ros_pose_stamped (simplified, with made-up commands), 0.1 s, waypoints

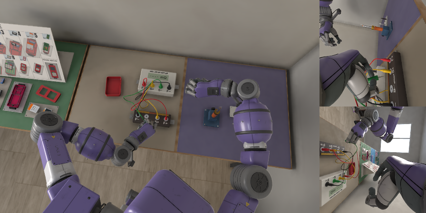R 645 64 286, 46 67 -59, -78 61 8, 10, tips 18 29 106, 17 65 108, 6 43 74, -10 40 66. L 451 183 98, 64 38 -67, -69 67 -28, 1, tips 18 -34 107, 19 -56 109, 7 -45 63, -10 -43 56. Base. Camera 247 15 1068, 29 15 -94, 46 -89 1
right_pose: {position: {x: 0.6447, y: 0.0641, z: 0.2857}, orientation: {x: -0.374, y: 0.809, z: 0.230, w: 0.391}}
right_gripper: {position: 0.0099}
right_thumb: {thumb_x: 0.0176, thumb_y: 0.0293, thumb_z: 0.1060}
right_index: {index_x: 0.0175, index_y: 0.0651, index_z: 0.1076}
right_middle: {middle_x: 0.0063, middle_y: 0.0433, middle_z: 0.0741}
right_ring: {ring_x: -0.0102, ring_y: 0.0403, ring_z: 0.0658}
left_pose: {position: {x: 0.4511, y: 0.1828, z: 0.0982}, orientation: {x: -0.405, y: 0.818, z: 0.030, w: 0.407}}
left_gripper: {position: 0.0013}
left_thumb: {thumb_x: 0.0184, thumb_y: -0.0342, thumb_z: 0.1067}
left_index: {index_x: 0.0193, index_y: -0.0556, index_z: 0.1086}
left_middle: {middle_x: 0.0068, middle_y: -0.0455, middle_z: 0.0631}
left_ring: {ring_x: -0.0103, ring_y: -0.0433, ring_z: 0.0556}
base: {forward: 0.0000, left: 0.0000, turn_left: 0.000}

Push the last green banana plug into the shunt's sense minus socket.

right_pose: {position: {x: 0.6449, y: 0.0636, z: 0.2855}, orientation: {x: -0.374, y: 0.809, z: 0.230, w: 0.391}}
right_thumb: {thumb_x: 0.0177, thumb_y: 0.0280, thumb_z: 0.1071}
right_index: {index_x: 0.0174, index_y: 0.0656, index_z: 0.1076}
right_middle: {middle_x: 0.0064, middle_y: 0.0433, middle_z: 0.0735}
right_ring: {ring_x: -0.0103, ring_y: 0.0410, ring_z: 0.0651}
left_pose: {position: {x: 0.4537, y: 0.1887, z: 0.1005}, orientation: {x: -0.344, y: 0.822, z: 0.063, w: 0.450}}
left_gripper: {position: 0.0003}
left_thumb: {thumb_x: 0.0182, thumb_y: -0.0428, thumb_z: 0.1026}
left_index: {index_x: 0.0205, index_y: -0.0467, index_z: 0.1033}
base: {forward: -0.0001, left: -0.0004, turn_left: 0.000}
